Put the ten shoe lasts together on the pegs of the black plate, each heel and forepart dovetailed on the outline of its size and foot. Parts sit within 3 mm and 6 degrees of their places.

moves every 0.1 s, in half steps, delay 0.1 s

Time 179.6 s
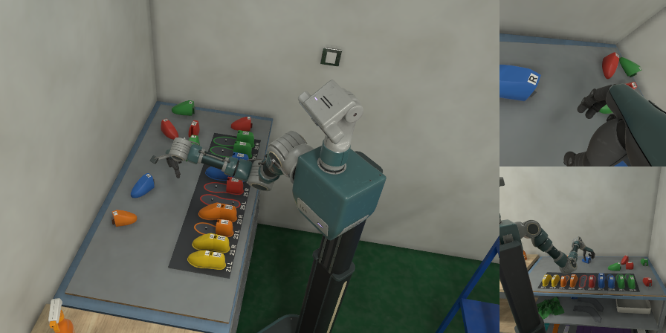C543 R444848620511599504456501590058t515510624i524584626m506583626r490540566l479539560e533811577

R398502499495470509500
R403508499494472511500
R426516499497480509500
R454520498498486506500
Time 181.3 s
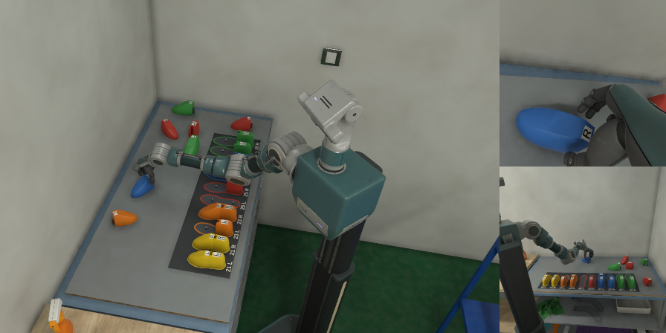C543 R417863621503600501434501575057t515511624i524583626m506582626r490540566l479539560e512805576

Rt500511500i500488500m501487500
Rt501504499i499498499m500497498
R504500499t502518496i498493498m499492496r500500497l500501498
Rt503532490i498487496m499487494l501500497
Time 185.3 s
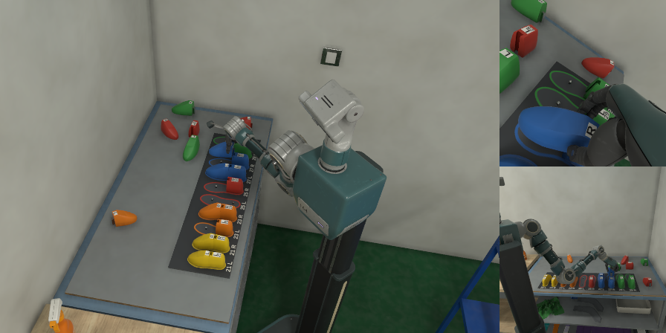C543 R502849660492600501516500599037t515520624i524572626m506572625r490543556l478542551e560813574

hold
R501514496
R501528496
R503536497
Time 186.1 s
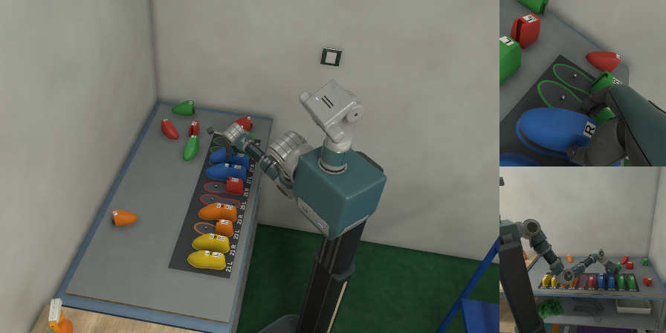C543 R502858661492600501516500599037t515520624i524572626m506572625r490543556l478542551e559814573

R501528496
R501524496
R501520496
R501514496
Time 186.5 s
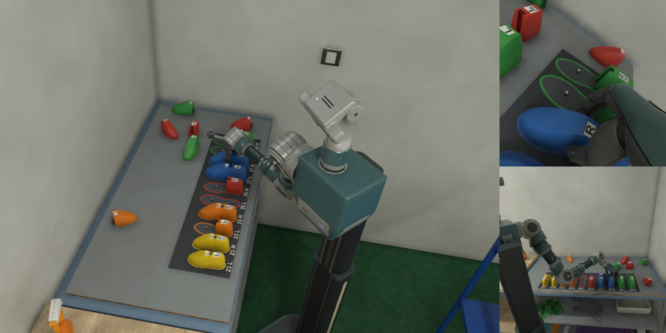C543 R502863661492600501516500599037t515520624i524572625m506572625r490543556l478542551e558815572

hold
hold
Rt503527493i498487497m499488497
R499504496t501510498i499496499m500496499
R499502496t500499500i500501500m500501500
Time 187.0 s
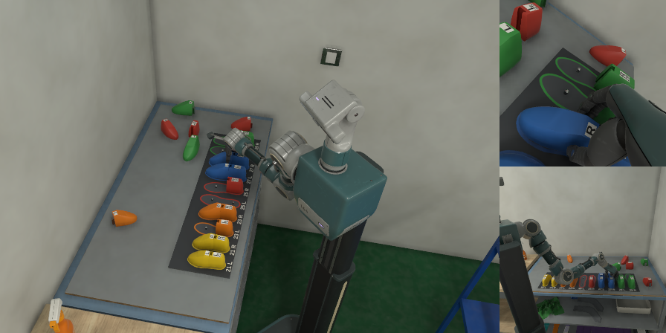C543 R502863661492600501516500599037t515520624i524572625m506572625r490543556l478542551e558815572

R499498496t500499500
R499472496t500499500i500502500m500502500
R499440496t500498500i500502500m500502500
R499410497t500495500i500505500m500505500r500499501l500499501
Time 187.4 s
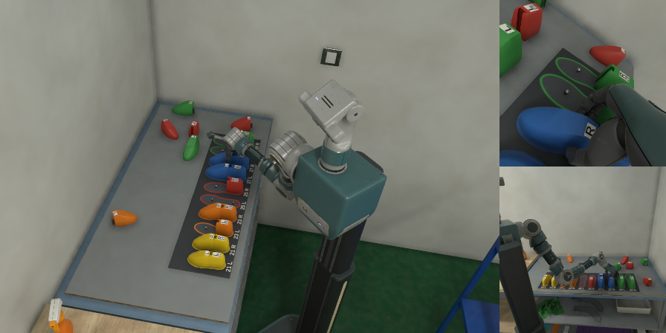C543 R502861660492600501516500599041t515517624i524574625m506574625r490543556l478542551e558815572

R499396497t500497500i500503500m500504500r500499502e506482530
R489396494502506501500t500494500i500507500m500508500r500498506l501498505e493482531
R476406489501512503500t500496500m500505500r500499504l501499504e473486528
R458432480501524504500m500504500r500499503l501499506e448496519
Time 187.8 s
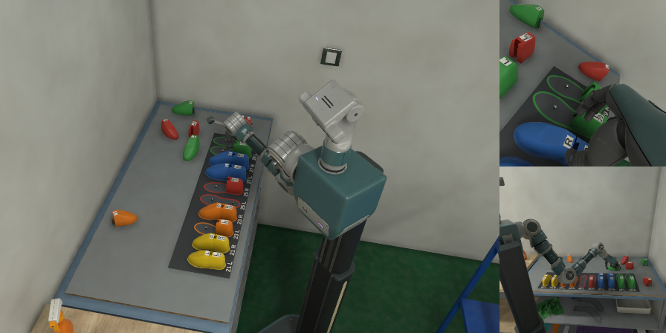C543 R501841660491600502518499598050t515513624i524579626m506579625r490542558l478541552e559812576

R444460473502532505500t500499500r500498503e431502509
R436480470502536507500r500498503l500499504e423504502
R436490470502536507500r500499503l500500502e422500497
R438496471502536505500l500500501e421498495
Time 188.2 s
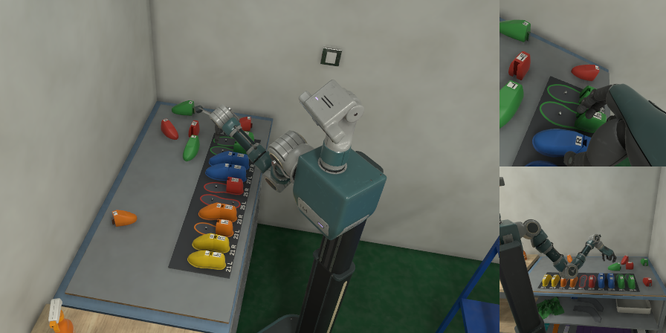C543 R490830656488599506539499592058t515510624i524583625m506583625r490539563l479539558e546812578

R438498471504538506500r500501501e422496493
R436500470504538506500r500501501
R436500470504536506500r500501501
R438500471505536504500r500500501
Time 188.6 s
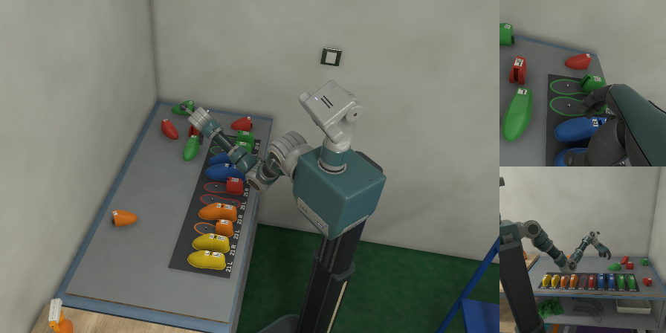C543 R476830650486598513563499577058t515510624i524583625m506583625r490540565l478539559e530812576

R438500471505536504500
R438498471505536504500
R437498473505536504500
R437498473505536504500
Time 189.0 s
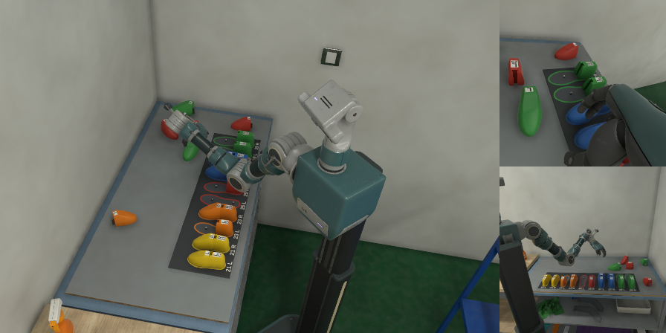C543 R461830645488597521582498557058t515510624i524583625m506583625r490540566l479539559e513807573

R442498472505536504500
R455498477506528502500
R468498484504520501500
R486498493
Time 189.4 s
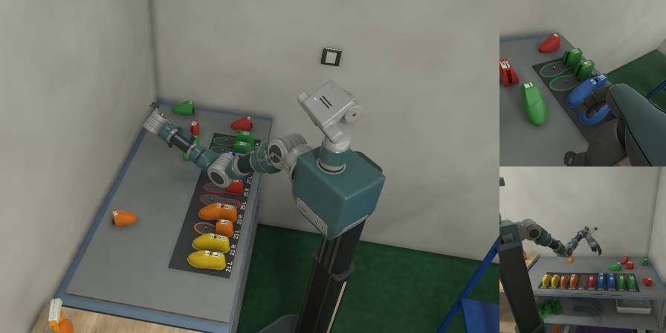C543 R449830640492596528594497534058t515510624i524583625m506583625r490540566l479539559e497799570

R499498497501504503500
hold
R505498498500500500500
hold
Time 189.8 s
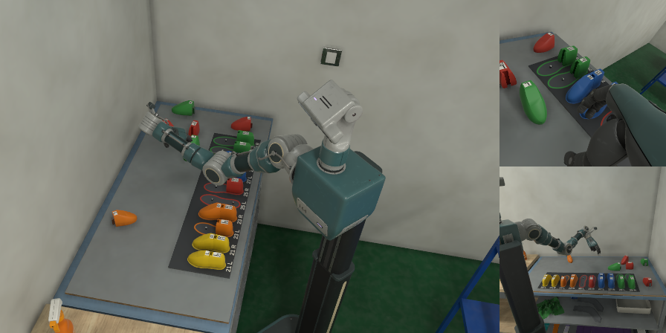C543 R446830639493595530596498529058t515510624i524583625m506583625r490540566l479539559e494797569

B497498502
B491494504
B484488508
B477484511
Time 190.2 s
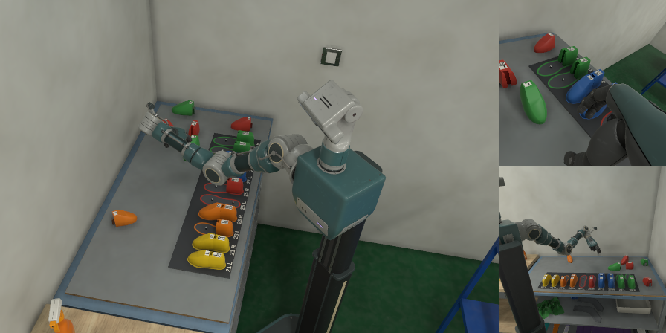C543 R446830639493595530595497530058t515510624i524583625m506583625r490540566l479539559e494796570

B471479514
B465476516
B461472519
B457469521
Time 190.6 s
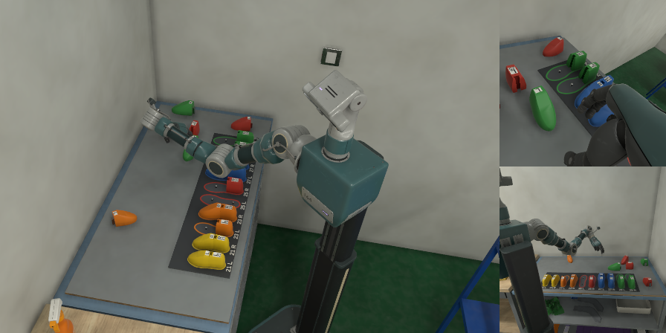C543 R446830648492595529594498534058t515510624i524583625m506583625r490540566l479539559e496796581

B453466523
B449463524
B447461526
B445460527
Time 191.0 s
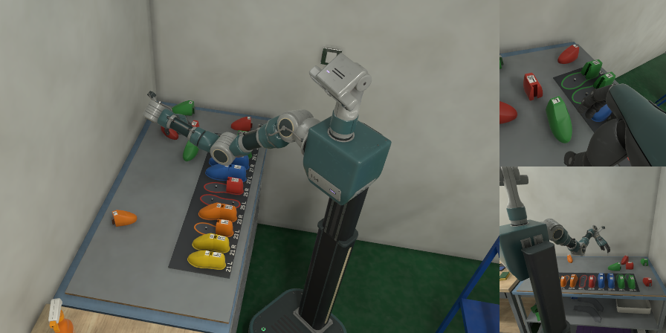C543 R444830662490595529591498540058t515510624i524583625m506583625r490540566l479539559e499796599

B444459528
B443458528
B443459528
B444460527
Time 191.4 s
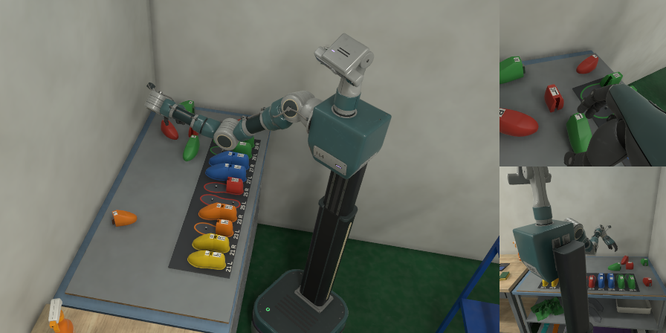C543 R441830679487595528588498548058t515510624i524583625m506583625r490540566l479539559e500796620

B446461526
B449462525
B452464524
B455467522
